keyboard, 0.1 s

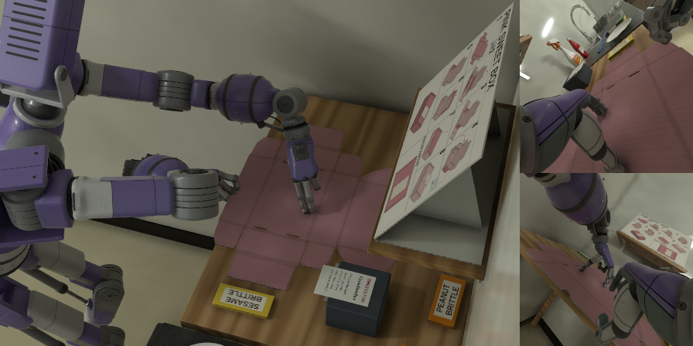R -133 1426 1249, 54 84 2, 84 -54 2, 29, tips 16 16 107, 16 78 107, 6 43 74, -10 41 66. L 55 1448 1285, 19 98 -2, -10 4 99, 95, tips 15 9 124, 24 -101 125, 6 -102 125, -10 -40 66. Base. Camera 2304, -3 73 68, 100 4 0

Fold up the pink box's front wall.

R> d1 f1 L> x15 thumb 0 -1 0
